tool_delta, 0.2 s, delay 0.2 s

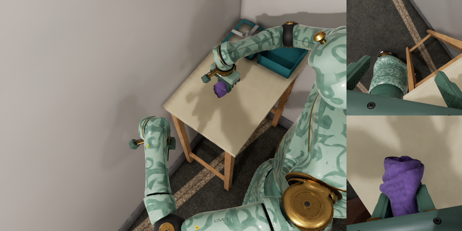R 58 1037 634, 0 100 -1, -68 1 73, 31. L -171 980 346, 0 100 0, 7 0 100, 110. Base. Camera 1161, -13 89 44, 99 15 0

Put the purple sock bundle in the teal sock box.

R500500500500500500499 L500500500 B500505506
